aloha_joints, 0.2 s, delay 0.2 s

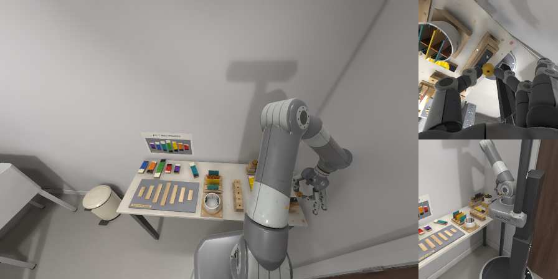R joints 16 43 -53 110 23 67 49, 322 -399 197, -5 11 -99, -92 -38 0, 23, tips 0 -24 175, 30 108 170, 0 22 177, -30 98 176. Torso joints 867. Base. Camera 24 146 923, 73 -10 -67, -13 -99 0
[0.275, 0.752, -0.932, 1.922, 0.402, 1.168, 0.851, 0.15, 0.000, -0.024, 0.175, 0.030, 0.108, 0.170, 0.000, 0.022, 0.177, -0.030, 0.098, 0.176, 0.867, 0.000, 0.000, 0.000]

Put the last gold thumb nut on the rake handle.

[0.288, 0.776, -0.912, 1.915, 0.429, 1.153, 0.848, 0.05, 0.000, -0.018, 0.173, 0.030, 0.109, 0.170, 0.000, 0.013, 0.174, -0.030, 0.098, 0.176, 0.867, 0.000, 0.000, 0.000]
